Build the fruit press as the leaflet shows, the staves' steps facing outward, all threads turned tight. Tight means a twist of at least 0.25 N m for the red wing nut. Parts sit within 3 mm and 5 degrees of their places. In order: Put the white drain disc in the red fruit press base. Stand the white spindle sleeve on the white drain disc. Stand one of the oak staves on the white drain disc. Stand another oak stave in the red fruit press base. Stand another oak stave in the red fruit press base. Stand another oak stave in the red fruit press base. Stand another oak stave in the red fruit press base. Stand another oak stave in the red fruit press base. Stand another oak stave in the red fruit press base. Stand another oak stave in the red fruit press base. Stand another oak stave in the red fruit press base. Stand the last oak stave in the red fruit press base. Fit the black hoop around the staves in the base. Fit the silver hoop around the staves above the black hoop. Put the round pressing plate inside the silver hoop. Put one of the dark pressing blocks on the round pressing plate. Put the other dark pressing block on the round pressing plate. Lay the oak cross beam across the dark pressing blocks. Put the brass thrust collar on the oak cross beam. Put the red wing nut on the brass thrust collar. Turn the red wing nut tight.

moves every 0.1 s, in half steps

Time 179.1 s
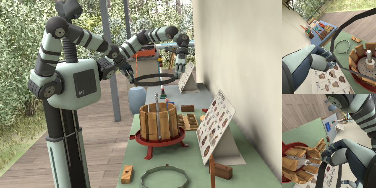C514 R482570620541591497508500600008t511528604i520548605m504548605r492536547e415494553 L541568616483599500507501600008t514470604i521450606m506449605r491464547e500519685

R497516510 L498516513500500500500
R498550513500498500500 L498548517500498500500t504473487
R498584513500496500500 L498580517
R500600509 L499598515501498498500
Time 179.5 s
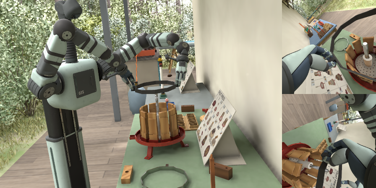C514 R482584623541591497506500600008t511528604i520548605m504548605r492536547e422498555 L541581620483598500506501600008t514470604i521450606m506449605r491464547e501524688

R498600504501498498500 L497598510501496498500
R496582500501498498500 L496580504
R495558497 L493558501
R493536496 L493536501
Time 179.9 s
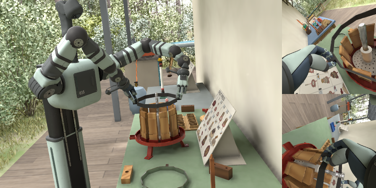C514 R482601623542591498505500600008t511528604i520548605m504548605r492536547e433506557 L542598621483599500504501600008t514470604i521450606m506449605r491464547e504532691

R495520497 L493520501
R497508501 L496508500
hold
R498498499
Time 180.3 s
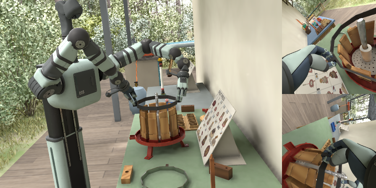C514 R482603623542591498505500600008t511528604i520548605m504548605r492536547e435508558 L542600621483599500504501600008t514470604i521450606m506449605r491464547e504533691

hold
hold
hold
R496514503499500493500 L493500501498500495500
R495530506499500488500 L493506501497502487500
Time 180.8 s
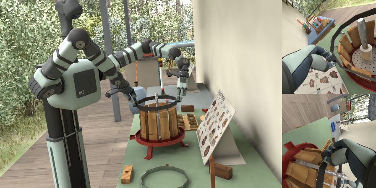C514 R481604623543590498505500600008t511528604i520548605m504548605r492536547e435508558 L542600621485599499504501600008t514470604i521450606m506449605r491464547e504533692

R493540505497500487500 L490512502498502486500
R491544500499500488500 L488516501499500488500
R489538499500500491500e526534497 L488520501501500494500
R492528498t503529487i497485494 L489520499
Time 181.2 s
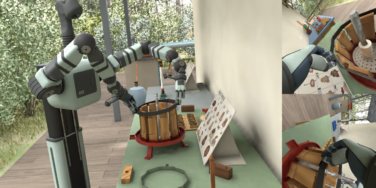C514 R481613624551586497505500600008t511528604i520548605m504548605r492536547e441514559 L540604621493600499505502600008t514470604i521450606m506449605r491464547e503535695

R494520499 L492518498e505514498
R497514501e512524490 L496516500
R506508501e512526481 L505508503
R514504498e510522485 L513504500
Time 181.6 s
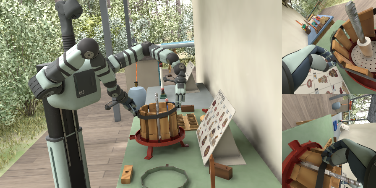C514 R481617624551586497505500600008t511528604i520548606m504548605r492536547e443519557 L541608621493600499505502600008t514470604i521450606m506449605r491464547e504537695

R511506496e508518493 L508506497
R501510498 L501510498
R496510500499500502500 L496514500
R495508502500500504500 L493518501500500504500
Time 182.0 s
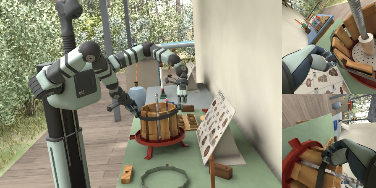C514 R482619624550586497505501600008t511528604i520548606m504548605r492536547e445522557 L542611621493600499505502600008t514470604i521450606m506449605r491464547e505538693

R494508499500500509500 L493526501500500509500
R496510498501500512500 L496532498499500511500
R496516498501500512500 L496542498501500512500
R498524499502500510500 L498548499502500510500
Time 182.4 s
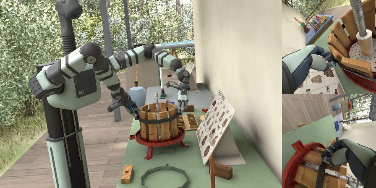C514 R482622624544590497505501600008t511528604i520548606m504548605r492536547e446524557 L542617621486599498505502600008t514470604i521450606m506449605r491464547e507541690

R498534499e516542490 L497548501501502507500
R497542501e520556483 L496546500
R497540501500500500500e517552488 L494540499i496517492
R496536498e513548488 L496534500
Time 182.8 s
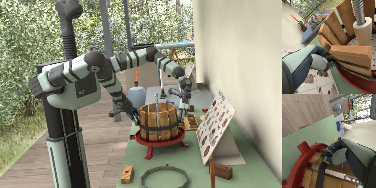C514 R482630624541591498505500600008t511528604i520548606m504548605r492536547e449534554 L542628621482598499505502600008t514470604i521450606m506449605r491464547e510546686

R496526498e508540488 L496524500
R498516499e504532487 L496516500
R498506499e503518495
hold
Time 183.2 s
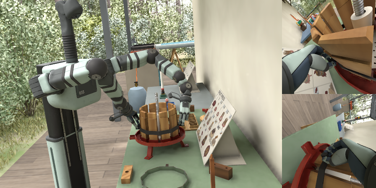C514 R481636624541591498505500600008t511528604i520548606m504548605r492536547e450540552 L542634621482598499505502600008t515471604i522450605m506450604r491464547e510549685

hold
Rt503523491i498489495m501487493 L495498502500500500500t502479491i496512495m499509496
R498498499t501508498i499496499m501496498 L495492502t500493498i498504499m499503499
R498498499t499500500i500501500m499500500 L496474500t500501500i500499500m500499500
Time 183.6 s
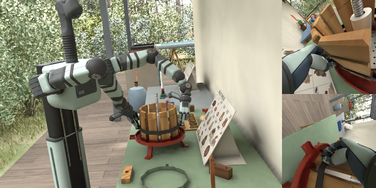C514 R482635624541591497505501600009t512527605i520549606m506549605r492536547e450540552 L542633621482598499505502600010t514472605i521450605m506449605r491464547e510548686

R498494499t499500500m498501500 L497456496501496498500
R498480499t499500500i500501500 L498440481501488498500t501500500i501499500
R496462498t499500500m499501500 L499436462501478498500m500499500
R492456489500502500500t500498499i500503500m499503500 L504460430499466497500t499504500i499496500m500495500r500501503
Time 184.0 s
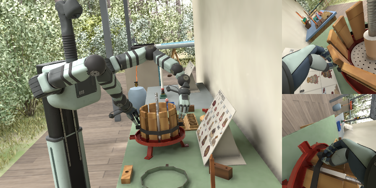C514 R482631624541591498505500600012t512525605i520550606m504550605r492536547e449536551 L542622617483598498496501600011t515472605i522449605m506448605r491464547e509543688

R488460476499506502500t500495499i500507499m499507500r500499502 L506488400499456497500t498508500i499493500m500492501r500501504
R480480447500514504500t501492500i500510500m500509500r500499504 L501512386502448496500t498510500i499490500m500489501r500501504e522516439
R471500419501522507500t501491500i500511500m501511500r500499505 L492524382502440496500t499509500i499491500m499491500r500501505
R465512400502530510500r500499505 L472530390502438496500t499506500m499495500r500501504
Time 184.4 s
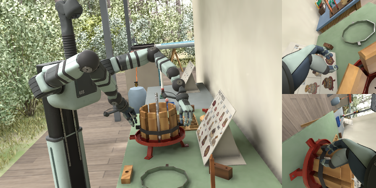C514 R478627613538592493515501599029t512518605i520560606m504560605r492535551e444530543 L543624594486599493459501591031t513482605i521439605m506437605r491465552e512545676

R461518391504536511500m501504500r500499504 L453530398503438495500m500499500r500501504
R460522388505540512500m501501500r500499503e447516413 L435530411503436495500
R463524387505544512500r500500502e441520417 L421530420502436496500
R471526385507548513500e436518423 L417544429502438496500
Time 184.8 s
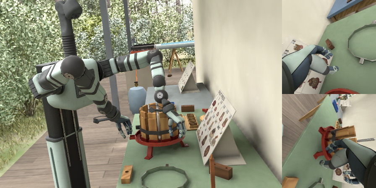C514 R469633585525596487548500588036t512515604i520564606m505563605r492534555e433533525 L529632572493599490418500558036t513485605i520436605m506436605r491466555e514547654

R480528383507550513500e434518431 L420562437502440496500
R492528382509552513500 L437580453502448496500
R506530382512552513500 L457588470504456497500
R522528386513552511500 L476578486503468499500
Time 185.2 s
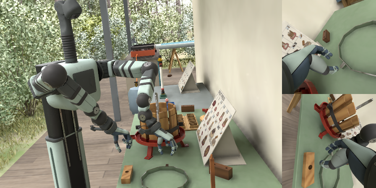C514 R468639559510599488578500563036t512515604i520564606m505563605r492534555e419537512 L517649562498600491403500525036t513485605i520436605m506436605r491466556e506559626

R533528389513554511500 L488558496500480500500
R547528394513554509500 L498538504500490500500
R558526397514552507500e493536487 L500522504500496500500
R567526402513550504500e507540495 L498510504
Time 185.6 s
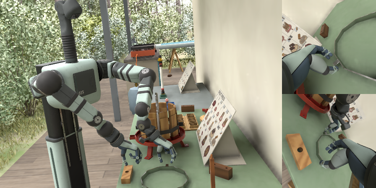C514 R479646536500600497596501528036t512515604i520564606m505563605r492534555e414542508 L517657562499600491402500518036t513485605i520436605m506436605r491466556e502567621

R573526407513548502500
R578526412513544500500 L499498502
R577526413513540500500 L501498503
R573526418510534498500
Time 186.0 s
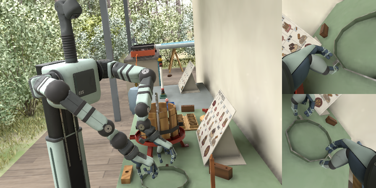C514 R496652516499600507600501496036t512515604i520564606m505563605r492534555e420552510 L517657562499600491402500518036t513485605i520436605m506436605r491466556e502567621

R563528429507528499500
R547526446505520498500
R531522464501514498500
R515518483
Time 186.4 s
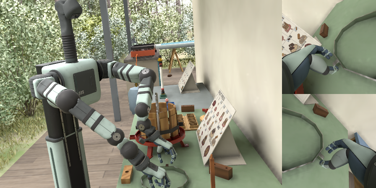C514 R505658506501599511599501483036t512515604i520564606m505563605r492534555e427563514 L517657562499600491402500518036t513485605i520436605m506436605r491466556e502567621

R505514494498502499500
R500506500
hold
hold
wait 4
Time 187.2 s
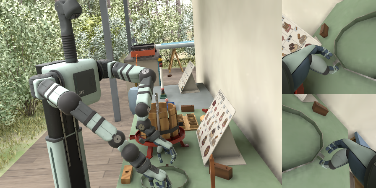C514 R506660505501599510598501482036t512515604i520564606m505563605r492534555e428565515 L517657562499600491402500518036t513485605i520436605m506436605r491466556e502567621

R500498504 L501498503
hold
L500498504
hold
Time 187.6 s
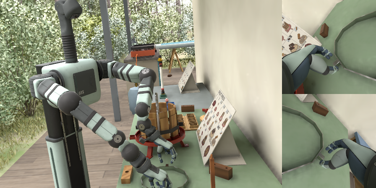C514 R506660505501599510598501482036t512515604i520564606m505563605r492534555e428565516 L517657562499600491402500518036t513485605i520436605m506436605r491466556e502567621

hold
R497510505t500502500i500497500m500498500 L499514502498498499500t500497500i499502500m500502500
R496524507t500505500i500494500m500495500 L499528502497498501500t500494500i499505500m500505500e496528503
R497528505m500495500 L499532502t500494500i500505500m500505500
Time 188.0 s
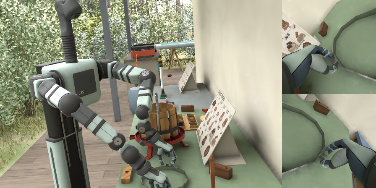C514 R506664506501599510598501482030t513518604i520560606m505560605r492534555e428567516 L517661562498599490402500517029t513481605i520440605m506440605r491466556e502570621

R500524504t500505500i500494500m500495500 L499526502t500495500i500505500m500505500
R498514504501500498500t500504500i500494500m500495500 L496516503498500499500t500495500i500505500m500505500
Rt500504500i500494500m500495500 Lt500495500i500505500m500505500
Rt500504500i500494500m500495500 Lt500495500i500505500m500505500
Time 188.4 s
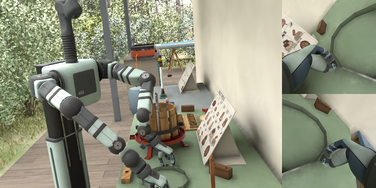C514 R506666506502599511598500482018t513522604i520553606m505554605r492534555e428571517 L517664562498599489402500517017t513475605i520446605m506446605r491466556e501572621

Rt500504500i500494500m500495500 Lt500495500i500506500m500506500
Rt500504500i500497500m500495500 Lt500495500i500506500m500506500
Rt500505500i500499499m500494500 Lt500495500i500506500m500504500
R498498504t500503500m500494500 L499498502t501489496i499505498m499505497r500500499
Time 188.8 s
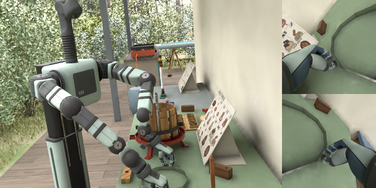C514 R506666506502599511598500482011t513526605i520550606m505550606r492534555e428571517 L517664562499599489401501517011t513473606i520450606m506449606r491466556e501572621

Rt501510497i499492498m500495497r500500499 Lt502478491i498509496m499509495r500500497
Rt502521492i497487496m499491494r500500497 Lt503470485i497514493m499513492
Rt503529486i497484494m499487491 Lt503472486
Lt504471486i498515494m498514493r500500498
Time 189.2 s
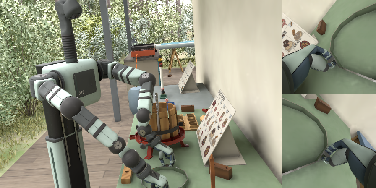C514 R506666506502599511598500482008t513527604i521548605m506548605r492534553e429571517 L517664562498599489402500517008t513471604i520450605m506450605r491466553e501572621

Rt504528487i497484494m499486493r500500498 Lr500500498
Rr500500498 Lr500500498
Ri495484493r500500498
R497494505 L499494502r500500498
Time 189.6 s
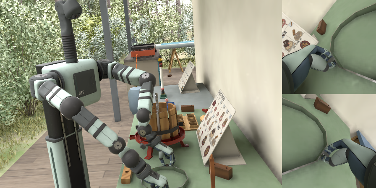C514 R506666506502599511598500482008t515527605i523547606m508547605r492534551e428571517 L517664562498599489401500517008t513471605i521451605m502450605r491466550e501572621

R497480505500502500500i494485493r500500498 L500480500500502500500
R495458506500504500500 L503458499500506500500
R488430510500510500500e480444477 L507432499500512500500t503471486m502514493r500499498
R482408513500516500500m496488493r500501498 L513410500497516501500
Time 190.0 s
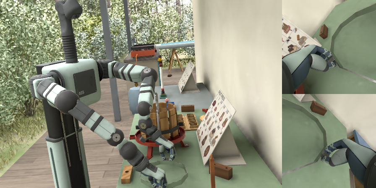C514 R504656506502599511597501475008t514526605i523547606m508547605r492534549e426563514 L518654562498599490403500523008t513471605i521451605m502450605r491466548e504566623

R476394517500522500500 L518398500497522501500
R471392521500526500500 L522392500500528500500
R469390527500530500500 L525390499500532500500i496515493r500499499e520428553
R465390529500532500500m500488494r499501499 L526390497500534500500e516434557
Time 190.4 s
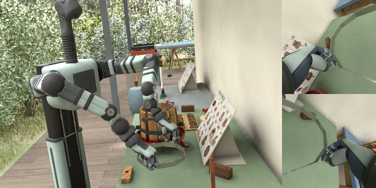C514 R498634510504599510590501456008t514526605i522547606m504547605r492535547e418545509 L523632562496599490410500543008t513471605i521451605m502450605r491465547e509550633

R466390532500534500500 L525392495499536502500e510440552
R465390534500536500500 L524392492499536502500e504444549
R465390538500536500500 L522392491499538502500e500450540
R467388544499536502500 L522392491500538500500e495454531
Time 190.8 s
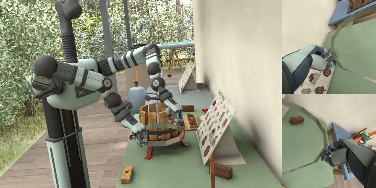C514 R490611517507599508575500434008t514526605i522547606m506547605r491536547e412528512 L529609560492599492425500566008t513471605i521451605m502450605r491464547e510537644

R469390545499536502500 L518394491498536499500
R470390546500534500500 L516394490497534501500
R473390545500532500500 L512392490499532502500
R477392542500530500500 L509394491500530500500
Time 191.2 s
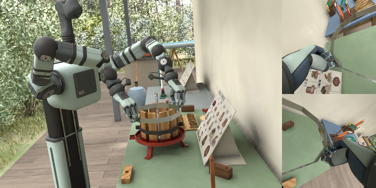C514 R485588526509599506556500417008t514526605i522547606m506547605r491536547e411512522 L532586558490599493444500583008t513471605i521451605m502451605r491464547e508528648

R480400539502526501500e491426572 L505404494500524500500
R485412535502520501500e486430576 L502414496500520500500
R489430526500514500500 L498434499500514500500
R493450519500508500500t503530486i494484493m498489495e492472538 L497454501500508500500
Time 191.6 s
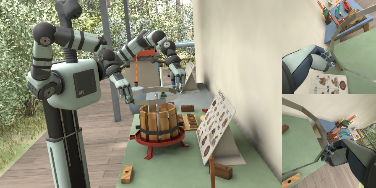C514 R482572532509599505544501410008t514526605i522547606m506547605r491536547e408499535 L533570558490599495456500590008t513471605i521451605m502451605r491464547e504520647

R496472512500504500500e495480529 L498476499
R497486505e499488520 L498490499500502500500t502471486i496516493m502514493
R498494504
hold
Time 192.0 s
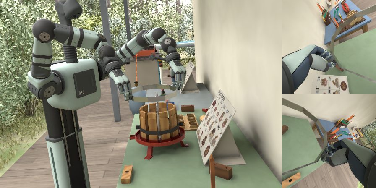C514 R482570533509599505543501410008t513527605i521547606m504547605r491536547e407496539 L533568557489599495457500590008t512471604i518451605m505450605r491464547e503519646

Li498516494m500513494
hold
hold
B498506500
